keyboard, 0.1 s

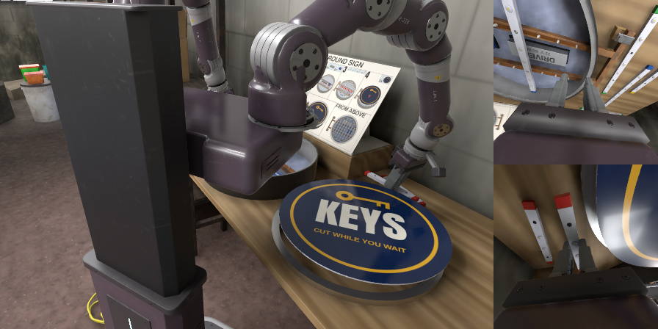R 443 472 801, -15 95 26, -87 -1 -49, 17. L -55 396 1104, 27 95 18, -55 0 83, 32. Base. Camera 530, 1 46 89, 100 -2 0

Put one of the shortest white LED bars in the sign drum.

R> a16 r18 s5 e1 x16 L> a15 f6 w17
